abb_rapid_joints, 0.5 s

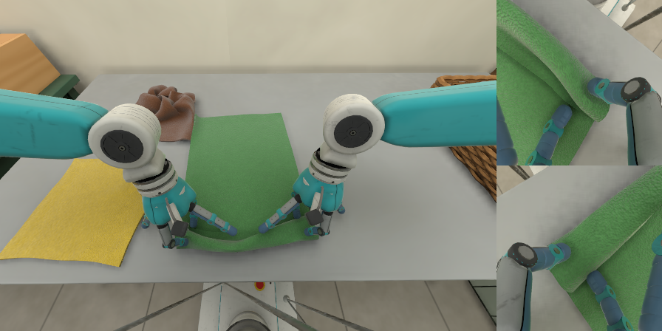R joints 44 32 -81 94 71 -71 52, 265 -113 31, -33 12 -93, 90 32 -28, 26, tips 0 -20 123, 92 0 112, 0 19 123, -96 0 109. L joints 44 35 -85 100 69 -66 63, 247 120 30, -31 -16 -94, -94 18 28, 25, tips 0 20 123, 96 0 109, 0 -19 123, -96 0 109. Torso joints 590. Base. Head 0 54. Camera 148 0 394, 58 0 -81, 0 -100 0
T_ROB_R: MoveAbsJ [43.7,31.7,-81.3,94.4,71.2,-71.0,51.6], vmax, fine, tool0;
T_ROB_R: g_MoveTo 25.6;
T_ROB_R: Set_thumb [0.0,-19.6,122.9];
T_ROB_R: Set_index [92.0,0.0,112.2];
T_ROB_R: Set_middle [0.0,19.4,122.9];
T_ROB_R: Set_ring [-96.0,0.0,108.6];
T_ROB_L: MoveAbsJ [43.6,35.0,-84.7,99.6,69.4,-66.2,62.8], vmax, fine, tool0;
T_ROB_L: g_MoveTo 25.4;
T_ROB_L: Set_thumb [0.0,19.5,123.0];
T_ROB_L: Set_index [96.1,0.0,108.6];
T_ROB_L: Set_middle [0.0,-19.2,123.3];
T_ROB_L: Set_ring [-95.8,0.0,108.7];
Set_torso [590.5];
Set_base [0.0,0.0,0.0];
Set_head [-0.1,54.4];

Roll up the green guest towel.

T_ROB_R: MoveAbsJ [42.0,34.5,-85.8,105.3,51.3,-67.5,60.1], vmax, fine, tool0;
T_ROB_R: g_MoveTo 32.4;
T_ROB_R: Set_thumb [0.0,-22.8,123.3];
T_ROB_R: Set_index [96.9,0.0,107.9];
T_ROB_R: Set_middle [0.0,22.3,122.9];
T_ROB_R: Set_ring [-96.2,0.0,108.3];
T_ROB_L: MoveAbsJ [41.9,36.1,-88.9,109.1,47.6,-66.1,72.5], vmax, fine, tool0;
T_ROB_L: g_MoveTo 31.1;
T_ROB_L: Set_thumb [0.0,22.3,123.0];
T_ROB_L: Set_index [95.8,0.0,108.6];
T_ROB_L: Set_middle [0.0,-22.4,123.3];
T_ROB_L: Set_ring [-96.5,0.0,108.2];
